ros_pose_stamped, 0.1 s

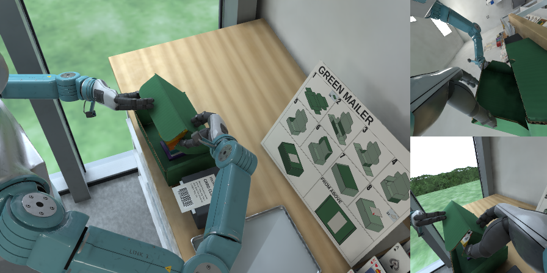R 490 -94 984, -36 70 -62, 89 46 0, 58, tips 14 12 124, 21 85 125, 4 85 126. L 469 76 977, 89 -44 -15, 31 81 -50, 88, tips 15 3 125, 19 -99 126, 4 -100 125. Base. Camera 70 -698 1908, 38 49 -79, 79 -62 -1
right_pose: {position: {x: 0.4895, y: -0.0941, z: 0.9841}, orientation: {x: -0.466, y: -0.769, z: -0.229, w: 0.373}}
right_gripper: {position: 0.0581}
right_thumb: {thumb_x: 0.0143, thumb_y: 0.0120, thumb_z: 0.1244}
right_index: {index_x: 0.0206, index_y: 0.0851, index_z: 0.1254}
right_middle: {middle_x: 0.0045, middle_y: 0.0851, middle_z: 0.1256}
left_pose: {position: {x: 0.4692, y: 0.0758, z: 0.9766}, orientation: {x: -0.026, y: 0.759, z: -0.307, w: 0.573}}
left_gripper: {position: 0.0879}
left_thumb: {thumb_x: 0.0147, thumb_y: 0.0033, thumb_z: 0.1255}
left_index: {index_x: 0.0193, index_y: -0.0991, index_z: 0.1262}
left_middle: {middle_x: 0.0040, middle_y: -0.1001, middle_z: 0.1254}
base: {forward: 0.0000, left: 0.0000, turn_left: 0.000}

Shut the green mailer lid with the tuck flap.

right_pose: {position: {x: 0.4873, y: -0.0937, z: 0.9833}, orientation: {x: -0.466, y: -0.769, z: -0.227, w: 0.374}}
right_gripper: {position: 0.0575}
right_thumb: {thumb_x: 0.0148, thumb_y: 0.0105, thumb_z: 0.1244}
right_index: {index_x: 0.0206, index_y: 0.0855, index_z: 0.1254}
right_middle: {middle_x: 0.0047, middle_y: 0.0816, middle_z: 0.1253}
left_pose: {position: {x: 0.4621, y: 0.0758, z: 0.9747}, orientation: {x: -0.071, y: 0.778, z: -0.270, w: 0.563}}
left_gripper: {position: 0.0895}
left_thumb: {thumb_x: 0.0147, thumb_y: 0.0050, thumb_z: 0.1249}
left_index: {index_x: 0.0206, index_y: -0.0992, index_z: 0.1262}
left_middle: {middle_x: 0.0040, middle_y: -0.1006, middle_z: 0.1254}
base: {forward: 0.0000, left: 0.0001, turn_left: 0.000}
